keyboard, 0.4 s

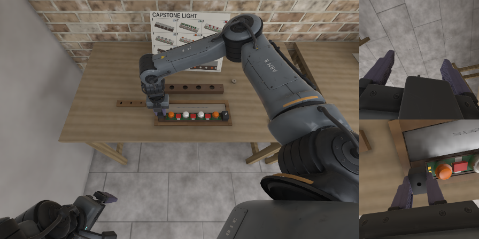R -95 666 380, 0 100 1, 100 0 0, 29. L -216 491 -47, 0 100 0, 45 0 89, 94. Base. Head -52 63. Camera 1568, 0 89 45, 100 0 0

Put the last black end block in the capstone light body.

R> f21 x29
